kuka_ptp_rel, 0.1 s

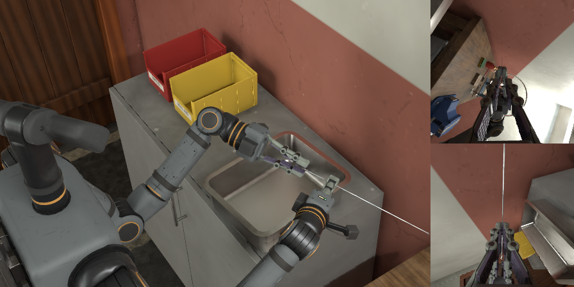R joints 14 -4 111 35 -60 72, 638 -78 264, 80 54 -25, -35 9 -93, 0. L joints 23 -7 104 53 -78 -113, 600 -7 286, 48 -84 -26, 47 0 88, 13. Torso joints 718. Camera -61 -872 1382, 34 65 -68, 85 -52 -8

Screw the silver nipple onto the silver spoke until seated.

L: PTP_REL {A1 0.05, A2 0.05, A3 0.07, A4 -0.05, A5 -0.15, A6 12.33}
